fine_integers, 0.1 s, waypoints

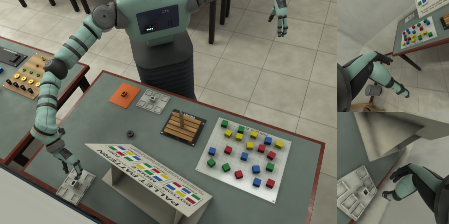R 664 -480 108, 40 -30 -87, 59 81 0, 38, tips 13 14 104, 18 64 105, 3 65 105. L 328 454 286, 0 0 -100, -100 0 0, 81, tips 13 10 103, 18 -89 104, 3 -90 105. Base. Camera 1103 -98 1008, -56 4 -83, 22 97 -11
66404,-47971,10823,8214,25066,-2204,3802,1282,1389,10429,1768,6431,10516,349,6471,10536,32756,45368,28587,-22183,22216,3,8060,1269,1032,10331,1782,-8902,10427,347,-8951,10525,0,0,0

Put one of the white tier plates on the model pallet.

66196,-48824,9647,7997,25110,-2166,3788,1295,1362,10431,1764,6507,10530,349,6509,10504,32740,45441,28556,-22213,22233,-1,8060,1269,1032,10331,1782,-8902,10427,347,-8951,10525,3,1,7
